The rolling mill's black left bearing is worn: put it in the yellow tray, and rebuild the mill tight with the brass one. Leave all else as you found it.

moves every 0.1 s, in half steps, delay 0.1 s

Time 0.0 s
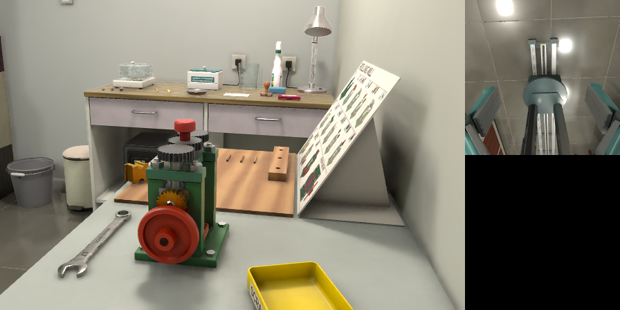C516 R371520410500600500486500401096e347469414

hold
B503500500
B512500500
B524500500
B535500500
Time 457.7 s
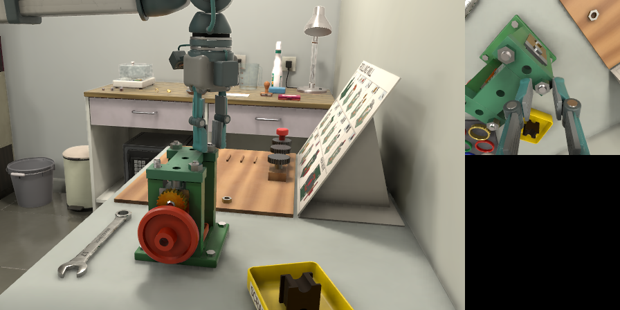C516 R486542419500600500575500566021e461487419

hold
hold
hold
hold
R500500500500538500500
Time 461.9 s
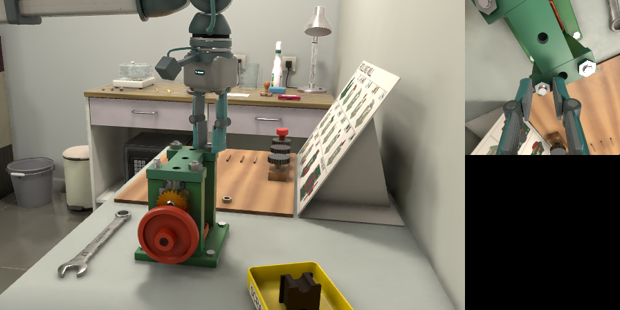C516 R486542419500600500418500557026e461487419

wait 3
R500484500
R500468502500496500500
R504454511500476500500
R507452525500452500500
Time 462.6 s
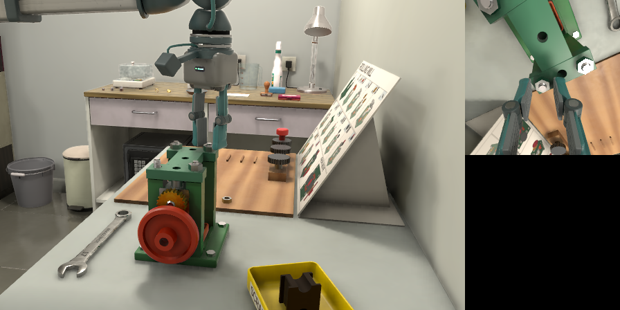C516 R486540419500600500417500556026e461485419

R510470541500420500500
R515494554500396500500
R516522562500378500500
R517544566500370500500
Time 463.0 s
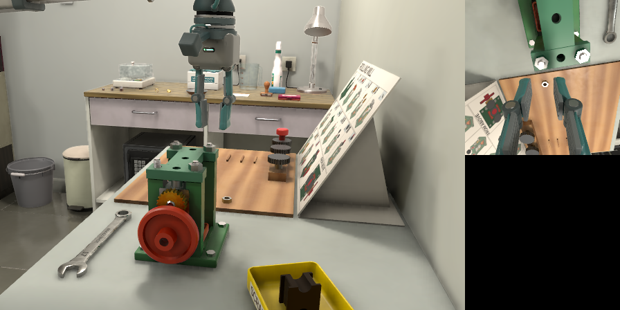C516 R487535425500600500402500519026e462480424

R517570566500370500500
R516592564500372500500
R516608562500378500500
R513614559500384500500
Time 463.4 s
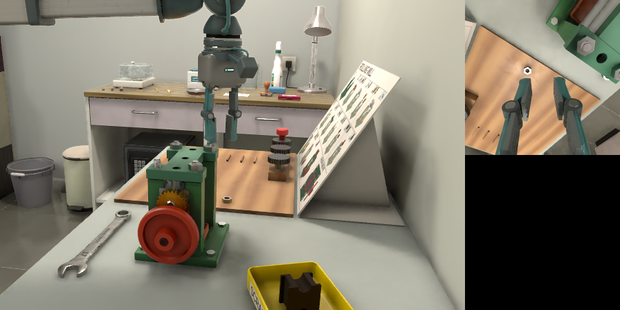C516 R490545436500600500416500446026e465489434

R512606551500398500500
R510594543500412500500
R508570531502436500500
R504548522502456500500
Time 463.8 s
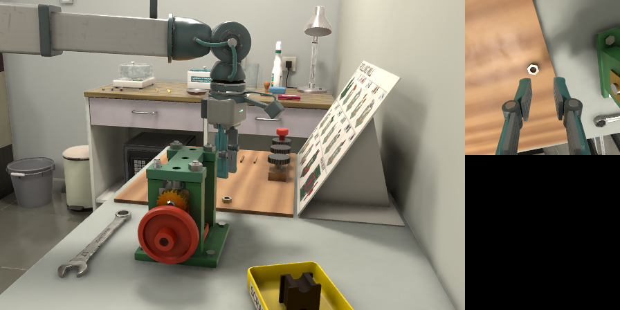C516 R493564446500600499465499406026e468506443

R502524512500476500500
R501510506
hold
hold
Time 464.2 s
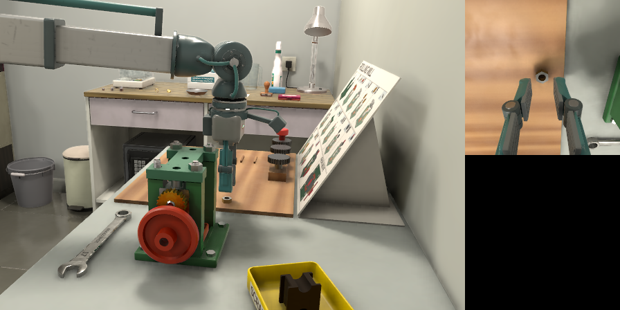C516 R493570448500600500485500401026e469511445

hold
R500514500
R500526500
R500536500500498500500
R500536500
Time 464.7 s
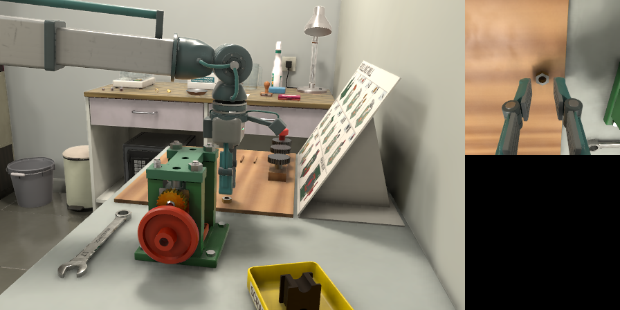C516 R493572448500600499485499401026e469513445

R500526500
hold
hold
R500500500502500500473
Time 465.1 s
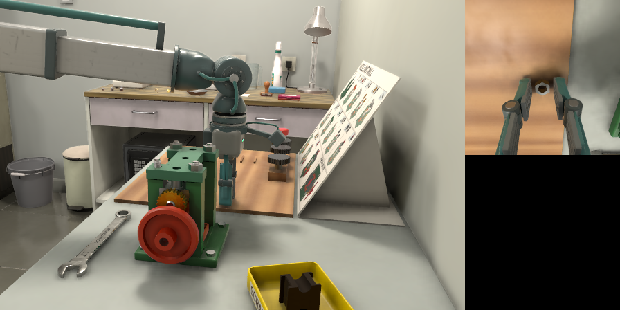C516 R493577448500600499485499401026e469517445

hold
hold
hold
hold
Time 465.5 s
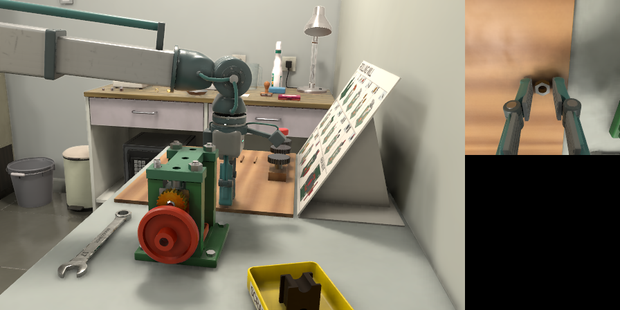C516 R493577448500600500486500401020e469517445

hold
hold
hold
R500484500
R500464498
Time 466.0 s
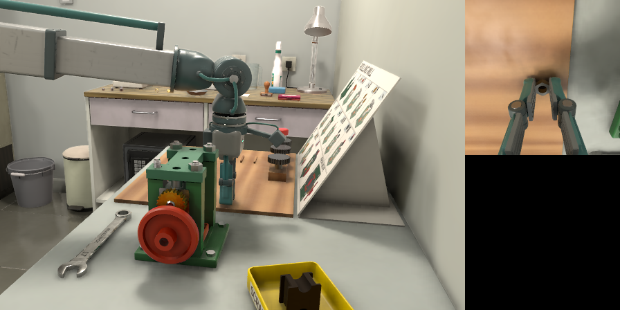C516 R493577448500600500486500401016e469517445

R497438493500492500500
R491418485498482500500
R484402469500462500500
R479390455500444500500
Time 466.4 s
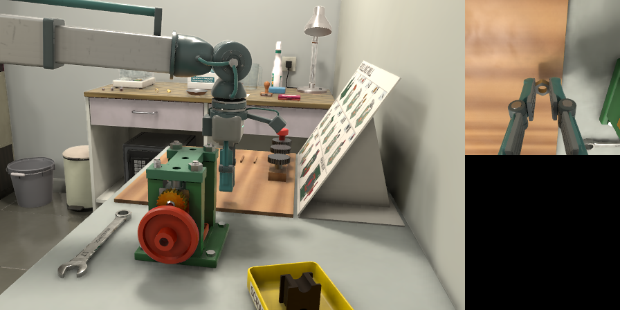C516 R493568447500600500490500401016e468509444

R474386442500432500500
R472386438500426500500
R466392431498416500500
R463404424500406500500
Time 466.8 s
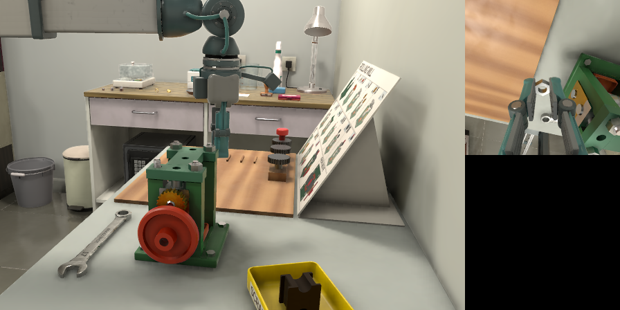C516 R489548439500600500526500403016e464492436

R456428411500390500500
R452452399500378500500
R449472394498368500500
R449480392498366500500
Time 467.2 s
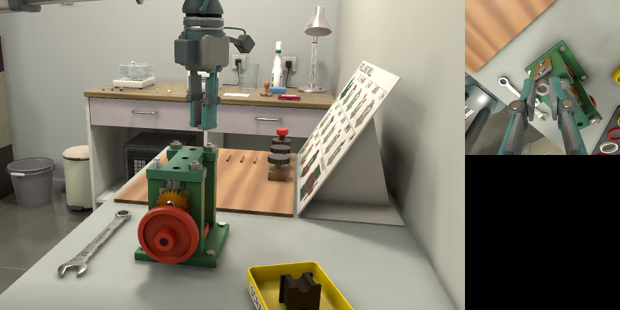C516 R481534424500600501578500437016e456480423

R451484393498368500500
R452490399498376500500
R459504414500394500500
R469520433500416500500
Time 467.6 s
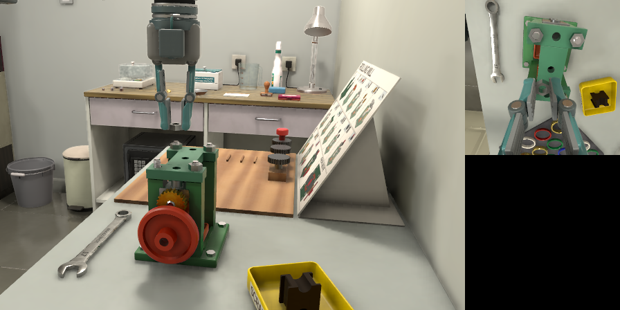C516 R473531405500600500600500510016e448478408

R482534459500446500500
R492538479498472500500
R497528494
hold
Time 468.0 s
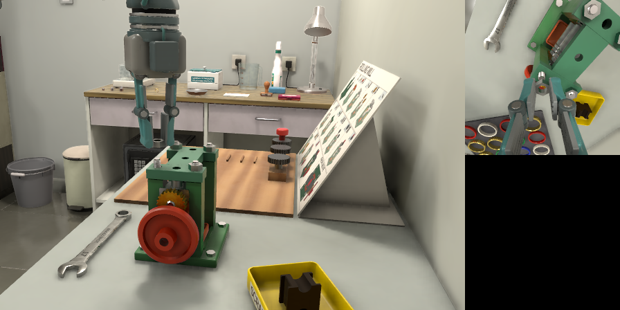C516 R468536396500600500588500547016e444482400

hold
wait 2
R500504500
R500506500
R500508500
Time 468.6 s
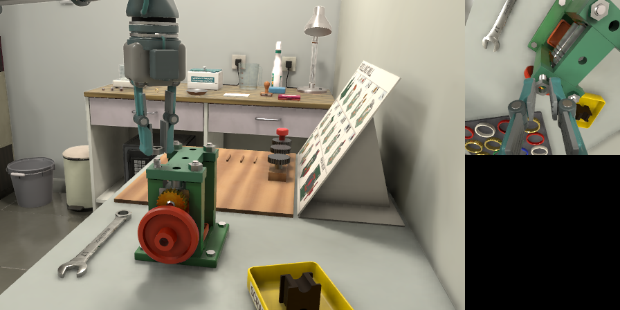C516 R468538396500600500588500548016e444483400

R500510500
R500510500
R500510500
R500510500
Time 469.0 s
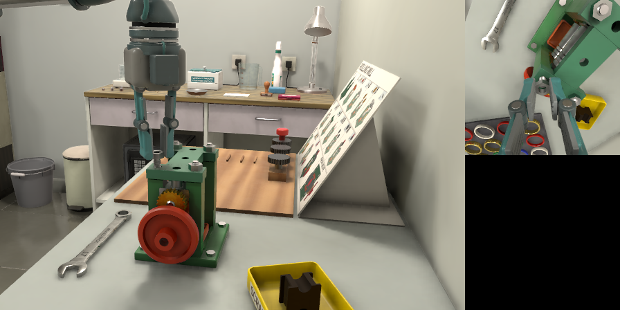C516 R468539396500600500588500548016e444485400

R500510500
hold
hold
hold
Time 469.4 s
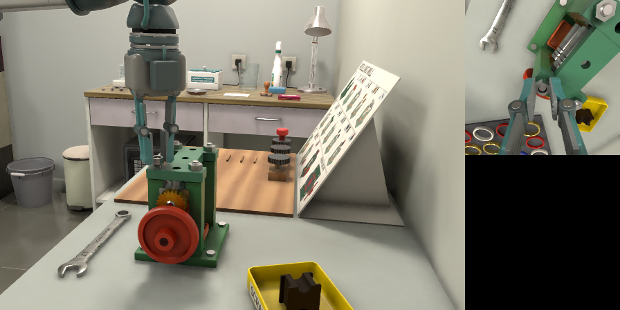C516 R468541396500600500588500548016e444486400

R500500500500540500500
R500500500500582500500
R500500500500618500500
R500500500500630500500
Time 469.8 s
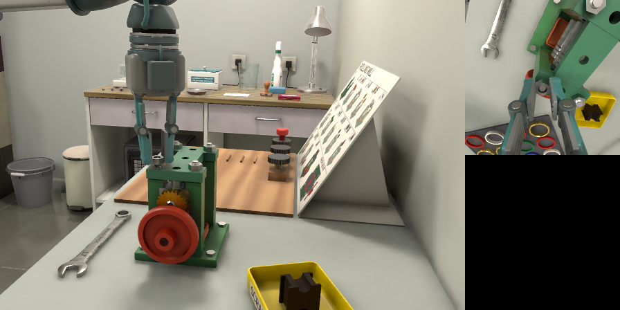C516 R468541396500600500596500530016e444486400

R500500498500634500500
R500500498500636500500
R500500498500638500500
R500500500500638500500
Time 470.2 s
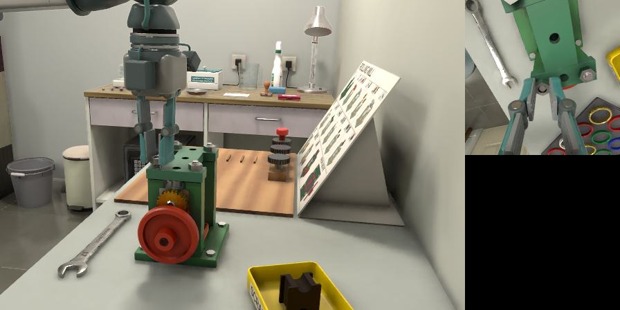C516 R469541396500600500588500453016e444486400

R500500500500638500500
R500500500500636500500
R498500500500636500500
R498500500500636500500
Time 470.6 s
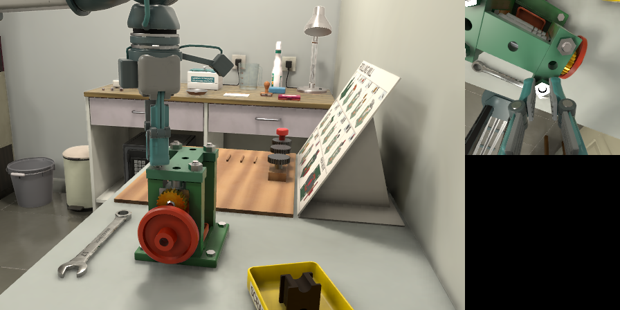C516 R469541396500600500526500403016e444486400

R498500500500638500500
R498500500500638500500
R498500500500638500500
R498500500500636500500
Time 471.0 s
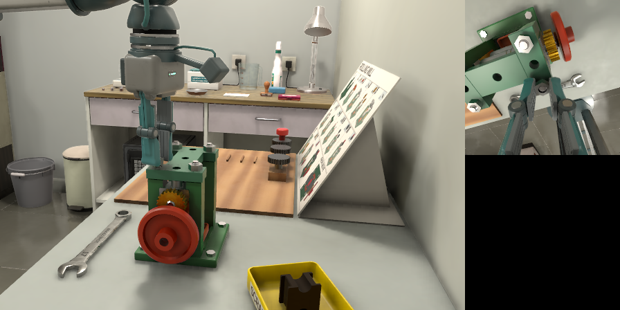C516 R469541396500600500447500415016e444486400

R498500500500636500500
R500500500500638500500
R500500500500638500500
R500500502500638500500
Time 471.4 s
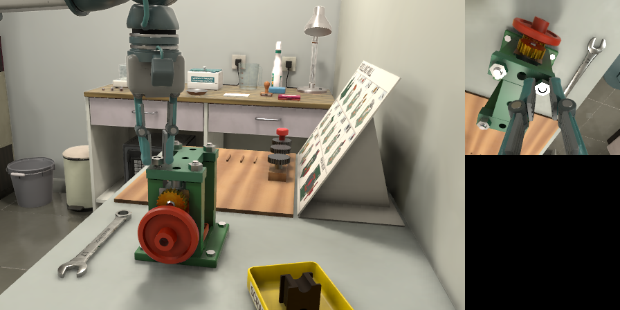C516 R468541396500600500402500481016e444486400

R500500502500636500500
R500500502500636500500
R500500500500636500500
R500498500500634500500
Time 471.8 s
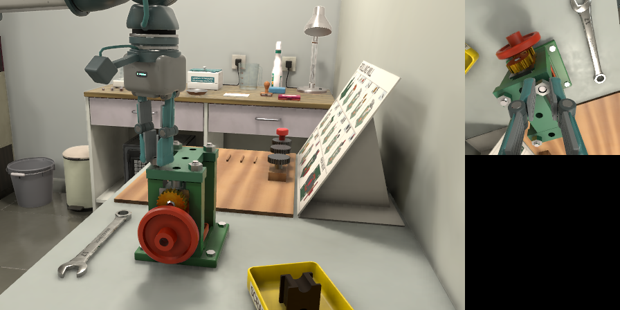C516 R468541396500600500419500559016e444486400

R500498500500622500500
R500498500500602500510
R500498500500566500509
hold
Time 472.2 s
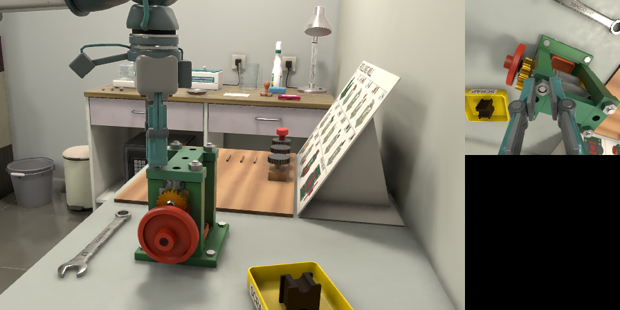C516 R468541396500600500479500598016e444486400

R500498500500510500500
hold
hold
R500500500500494500500
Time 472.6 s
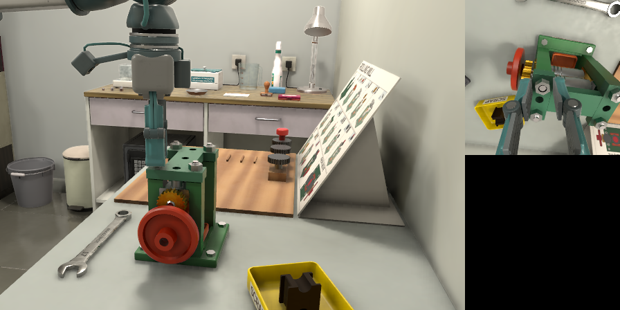C516 R468541396500600500494500600025e444486400

R500500500500458500500
R500500500500418500500
R500500500500384500500
R500500500500370500500
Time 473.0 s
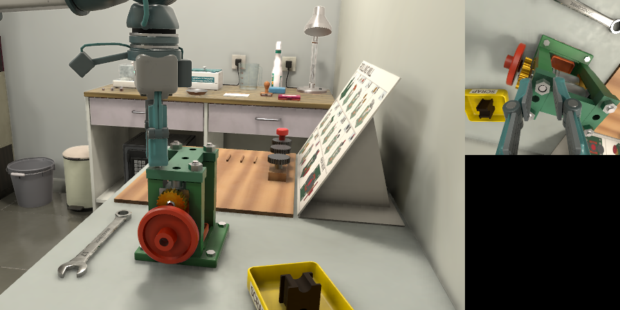C516 R468541396500600500465500594025e444486400

R500500500500364500500
R500500500500362500500
R500500500500360500500
R500500500500360500500
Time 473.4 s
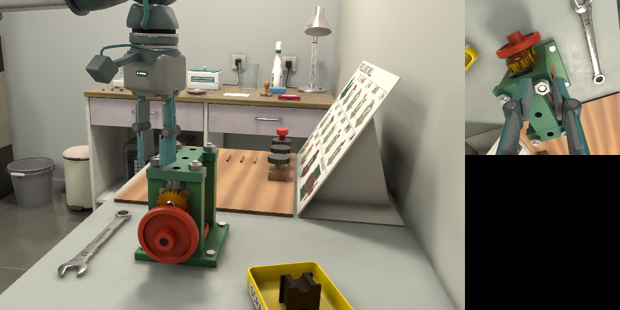C516 R468541396500600500408500539025e444486400

R500500500500360500500
R500500500500360500500
R500500500500360500500
R500500500500360500500
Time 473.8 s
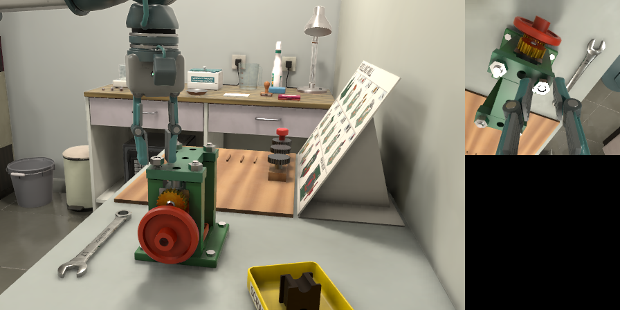C516 R468541396500600500409500458025e444486400

R500500500500360500500
R500500500500360500500
R500500500500362500500
R500500500500362500500
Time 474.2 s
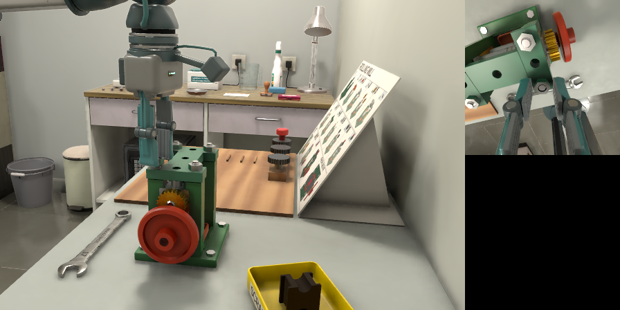C516 R468541396500600500471500404025e443486400

R500500500500360500500
R500500500500360500500
R500500500500360500500
R500500500500360500500
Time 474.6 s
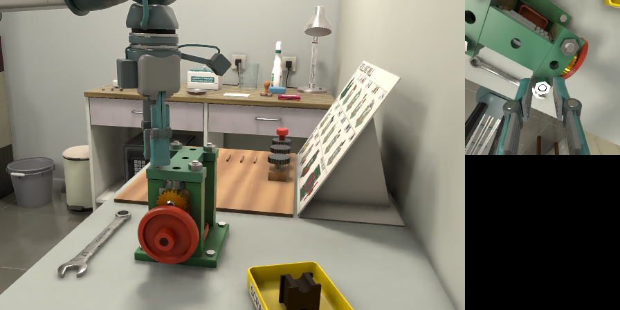C516 R468541396500600500551500414025e444486400

R500500500500360500500
R500500500500362500500
R500500500500362500500
R500500500500364500500
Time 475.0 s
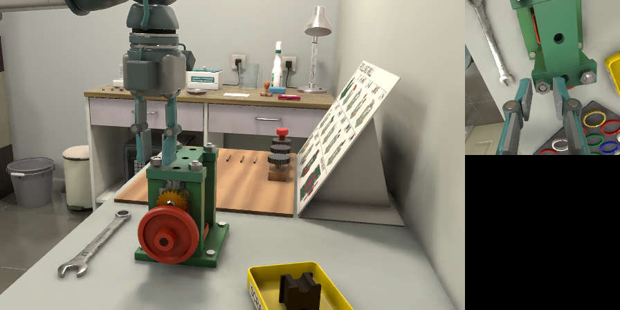C516 R468541396500600500598500480025e444486400

R500500500500376500500
R500500500500396500500
R500500500500434500500
R500500500500468500500
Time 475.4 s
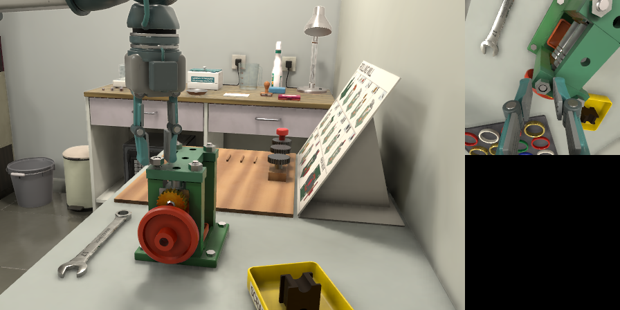C516 R468541396500600500588500548025e444486400

hold
R500500500500498500475
hold
hold
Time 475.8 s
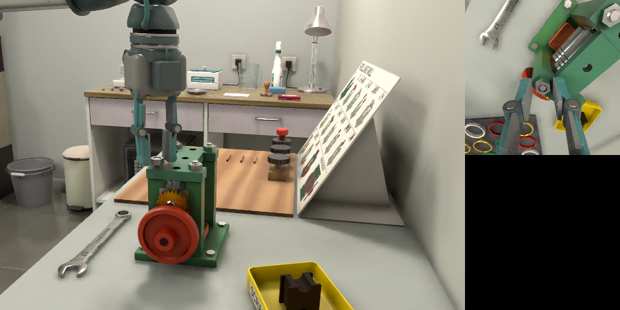C516 R468541396500600500583500555025e444486400

hold
hold
R500500500
hold
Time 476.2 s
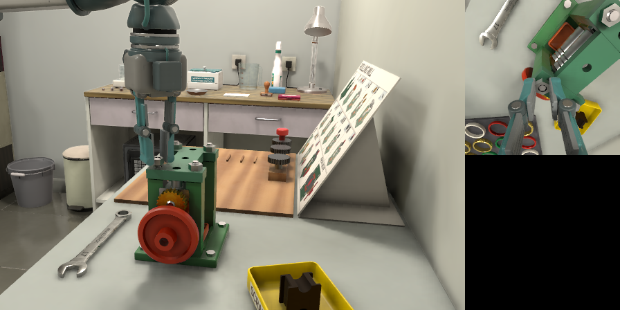C516 R468541396500600500583500555016e444486400

hold
R500500500500542500500
R500502500500584500500
R500502500500618500500
R500502500500632500500
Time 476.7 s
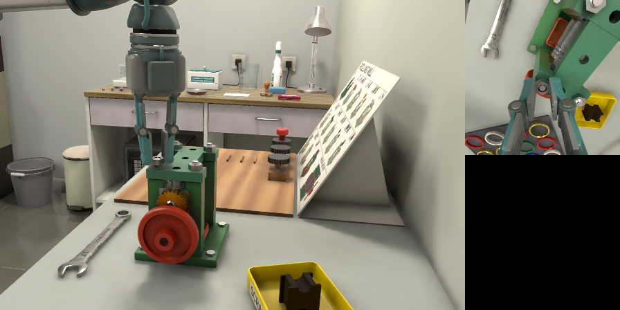C516 R468541396500600500596500529016e444486400

R500502500500638500500
R500502500498640500500
R500502500498638500500
R500502500500638500500
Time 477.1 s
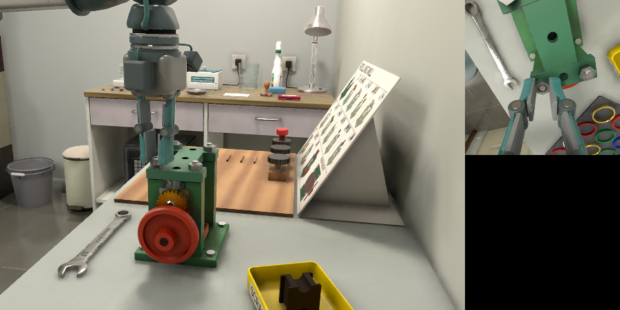C516 R468541396500600500586500450016e444486400

R500502500500640500500
R500502500500640500500
R500502500500640500500
R500502500500640500500
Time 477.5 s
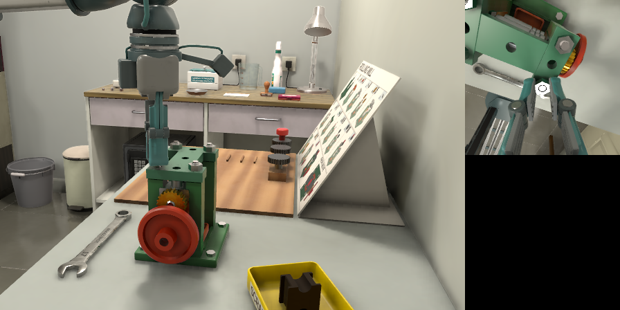C516 R468541396500600500521500402016e444486400

R500502500500640500500
R500502500500640500500
R500502500500638500500
R500502500500638500500
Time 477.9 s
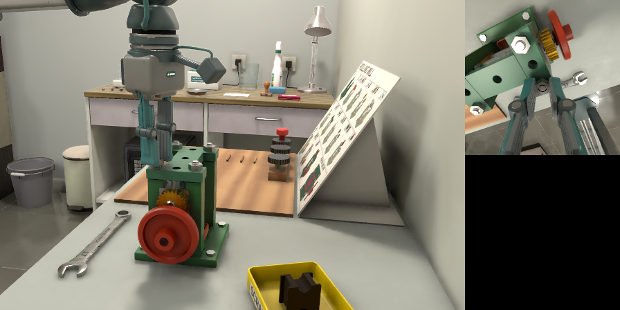C516 R468541396500600500442500419016e444486400

R500502500500640500500
R500502500500640500500
R500502500500640500500
R500502500500640500500
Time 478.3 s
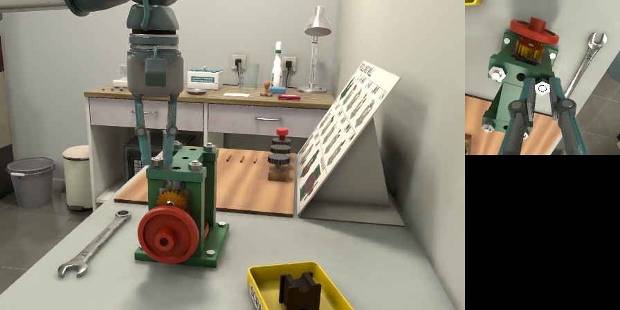C516 R468541396500600500401500488016e444486400

R500502500500640500500
R500502500500640500500
R500502500500640500500
R500502500500636500500
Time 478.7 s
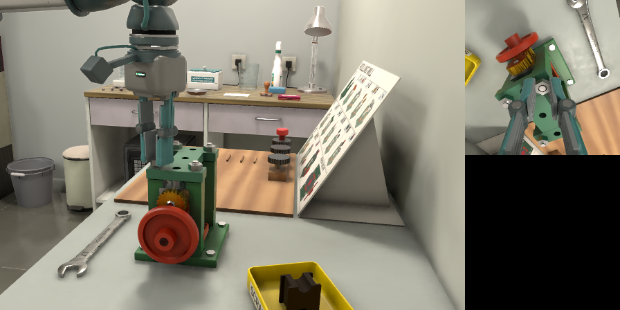C516 R468541396500600500425500566016e444486400

R500502500500622500500
R500502500500602500510
R500502500500566500509
R500500500500534500500
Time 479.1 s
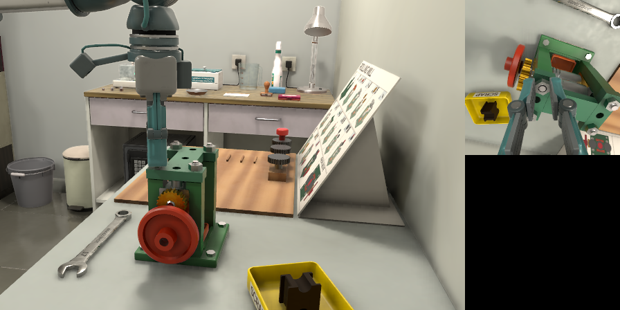C516 R468542396500600500485500599021e444486400

hold
R500500500500496500500
R500500500500458500500
R500500500500416500500
